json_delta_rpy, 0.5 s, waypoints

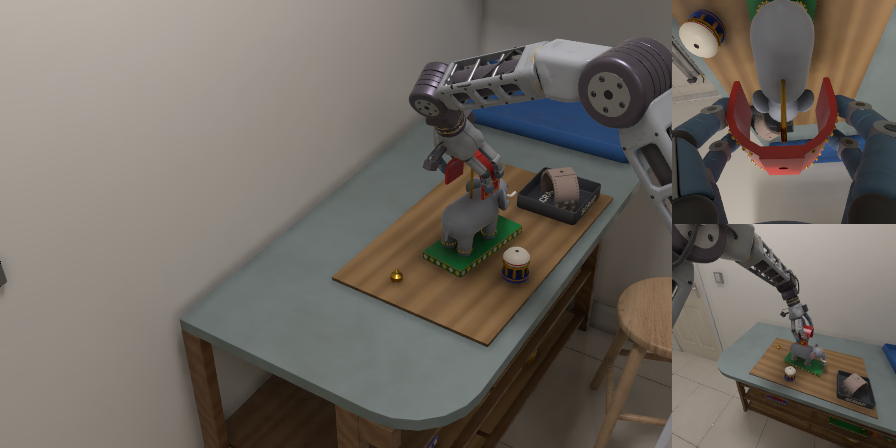R 902 -240 204, -7 -47 -88, 99 -16 0, 88, tips 18 -53 147, 18 50 147, -18 49 147, -18 -51 147. Base. Camera 244 1106 1131, 49 -66 -58, -82 -57 -5

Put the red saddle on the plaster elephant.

{"arm": {"position": {"x": 0.4, "y": -0.1, "z": -20.5}, "rotation": {"roll": 0.0, "pitch": 0.0, "yaw": -2.0}, "grip": 0.58, "thumb": {"thumb_x": 0.0, "thumb_y": 10.9, "thumb_z": 0.2}, "index": {"index_x": 0.0, "index_y": -20.9, "index_z": -1.1}, "middle": {"middle_x": 0.0, "middle_y": -16.6, "middle_z": -0.9}, "ring": {"ring_x": 0.0, "ring_y": 20.3, "ring_z": -0.9}}, "base": {"forward": 0.0, "left": 0.2, "turn_left": 0.0}}
